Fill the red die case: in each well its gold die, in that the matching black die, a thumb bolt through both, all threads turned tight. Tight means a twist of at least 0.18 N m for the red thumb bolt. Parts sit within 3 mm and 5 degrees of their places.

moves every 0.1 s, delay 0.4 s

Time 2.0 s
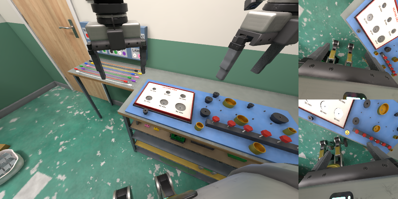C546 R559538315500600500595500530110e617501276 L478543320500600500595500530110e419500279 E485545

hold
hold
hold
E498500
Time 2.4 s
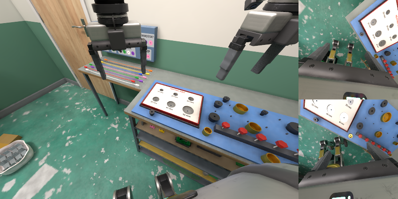C545 R564538307500600500596500527110e621502266 L484544315500600500596500527110e424501276 E485545

E481500
E452500
E418501
E394501
E387501
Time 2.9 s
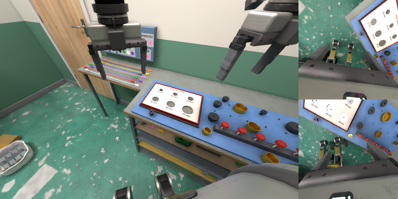C545 R564538307500600500596500527110e621502267 L483544315500600500596500527110e424501276 E485545

E399501
E429501
hold
hold
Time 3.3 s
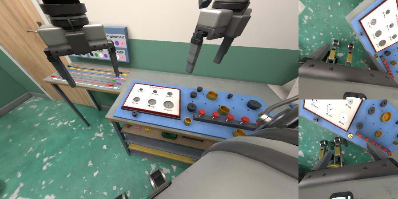C545 R540536318500600500588500548110e604499292 L459541308500600500588500548110e410498258 E468546

hold
hold
hold
hold
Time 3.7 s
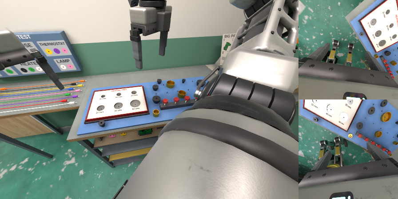C546 R505539333500600500563500578110e575503333 L434544293500600500563500578110e408501227 E447546

R502501500500501500460 L500500499
R509504502500507500460 L497500492
R516507504500512500460e512520501 L494500485
R516508504500511500471e512521501 L495500487
R513507503500507500500e508519501 L497500492
